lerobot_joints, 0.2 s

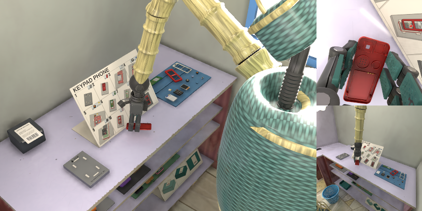R joints 127 19 -1 116 -41 -7 5, 639 -329 65, 10 8 -99, 34 -94 -5, 49. Torso joints 743. Camera 110 826 1264, 26 -71 -65, -94 -35 1
{"j1.pos": 126.9, "j2.pos": 18.7, "j3.pos": -1.2, "j4.pos": 116.2, "j5.pos": -41.2, "j6.pos": -6.6, "j7.pos": 4.7, "grip.pos": 44, "t1.pos": 742.8}

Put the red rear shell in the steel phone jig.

{"j1.pos": 125.9, "j2.pos": 11.3, "j3.pos": 1.1, "j4.pos": 115.0, "j5.pos": -34.3, "j6.pos": -5.9, "j7.pos": 12.1, "grip.pos": 41, "t1.pos": 743.0}
